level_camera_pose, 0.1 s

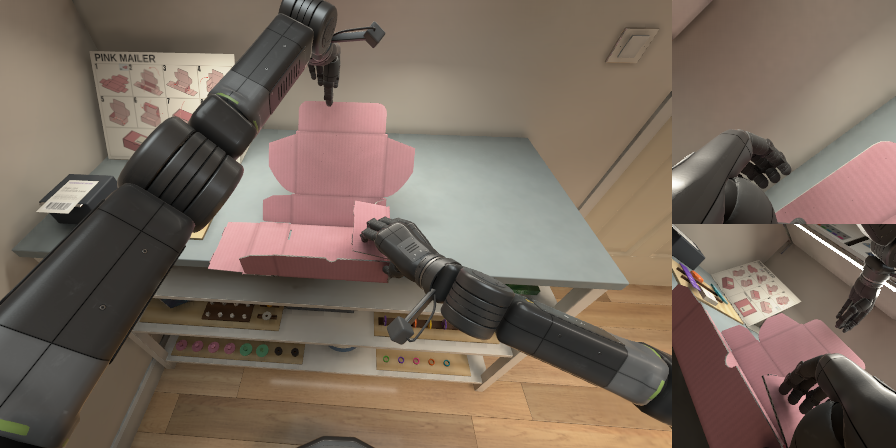R 80 463 361, -18 83 53, -52 -53 67, 55, tips 16 12 125, 21 84 125, 4 80 125, -12 76 122, -27 77 109. L -12 283 675, 3 97 24, -10 24 -96, 45, tips 15 -17 124, 21 -77 125, 4 -77 125, -12 -78 122, -27 -80 109. Base. Head 2 45. Camera 1409, 0 73 69, 100 0 0
R520616340482583553448447567055t500500500i500500500m500500500r500500500l500500500 L497571419503597524490524404045t500500500i500500500m500500500r500500500l500500500 B500500500 E500500

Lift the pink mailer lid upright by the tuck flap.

R520616340483583553448447567053t499500500i500496500l500501500 L497571420503597525490525404045 E499499
